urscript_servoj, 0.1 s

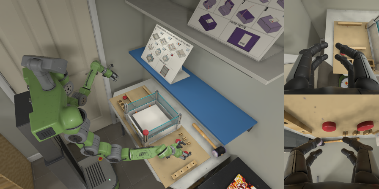R joints 30 11 25 65 39 -58 -103, 694 -456 78, 82 -11 -56, 14 99 1, 56, tips 18 -36 146, 18 36 147, -18 36 146, -18 -36 146. L joints 34 -24 84 67 57 -111 100, 543 400 229, 64 0 -77, 1 -100 0, 18, tips 18 17 147, 18 -17 147, -18 -17 146, -18 17 146. Torso joints 692. Base. Camera 117 -812 1240, 36 61 -70, 86 -51 0
servoj([0.5156, 0.1942, 0.4382, 1.1308, 0.6887, -1.0165, -1.7907]) # right
rq_move(141) # right
set_thumb([0.018, -0.036, 0.146]) # right
set_index([0.018, 0.036, 0.147]) # right
set_middle([-0.018, 0.036, 0.146]) # right
set_ring([-0.018, -0.036, 0.146]) # right
servoj([0.5952, -0.4244, 1.4607, 1.1704, 1.0004, -1.9452, 1.7444]) # left
rq_move(219) # left
set_thumb([0.018, 0.017, 0.147]) # left
set_index([0.018, -0.017, 0.147]) # left
set_middle([-0.018, -0.017, 0.146]) # left
set_ring([-0.018, 0.017, 0.146]) # left
set_torso([0.692])
set_base([0.000, 0.000, 0.0000])

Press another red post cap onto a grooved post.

servoj([0.5119, 0.2041, 0.4267, 1.1176, 0.6823, -0.9951, -1.7996]) # right
set_thumb([0.019, -0.035, 0.146]) # right
set_middle([-0.018, 0.035, 0.146]) # right
servoj([0.5960, -0.4261, 1.4617, 1.1718, 1.0013, -1.9459, 1.7444]) # left
rq_move(218) # left
set_base([0.000, 0.000, -0.0003])
